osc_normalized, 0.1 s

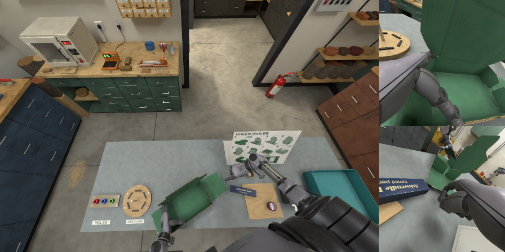R 168 -347 23, 2 15 -99, 15 98 15, 0, tips 33 78 94, 26 110 121, 5 40 64, -11 38 58, -27 36 55. L 160 80 46, 7 -77 -63, -97 -19 14, 96, tips 24 39 106, 29 -131 105, 5 -134 105, -19 -133 101, -45 -125 82. Base. Camera 217 -29 973, 41 -21 -89, -46 -89 0

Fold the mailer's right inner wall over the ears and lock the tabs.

[0.000, 0.000, 0.000, 0.000, 0.000, 0.000, 1.00, 0.000, 0.000, 0.000, 0.000, 0.000, 0.000, 0.000, 0.000, 0.000, 0.000, 0.000, 0.000, 0.000, 0.000, 0.000, 0.000, 0.000, 0.000, 0.000, 0.000, 0.000, -1.00, 0.000, 0.000, 0.000, 0.000, -0.010, -0.004, 0.000, 0.000, 0.000, 0.000, 0.000, 0.000, 0.000, 0.000, 0.000, 0.000, 0.000, 0.000]
